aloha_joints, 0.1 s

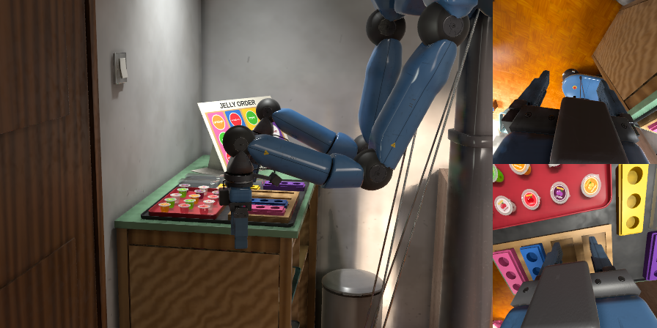R joints 12 0 117 -1 -104 4, 463 -297 76, 23 -6 -97, -27 -96 0, 54. L joints 1 19 90 0 -109 -1, 545 224 57, 0 0 -100, 0 -100 0, 94. Torso joints 697. Base. Camera 680 1712 524, -10 -98 -19, -99 10 1
[0.019, 0.333, 1.576, 0.001, -1.909, -0.019, 1.00, 0.201, 0.005, 2.046, -0.015, -1.810, 0.070, 0.57, 0.697, 0.000, 0.000, 0.000]

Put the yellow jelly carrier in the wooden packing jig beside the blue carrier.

[0.018, 0.333, 1.576, 0.000, -1.909, -0.018, 1.00, 0.326, 0.064, 1.975, 0.009, -1.797, -0.045, 0.57, 0.697, 0.000, 0.000, 0.000]
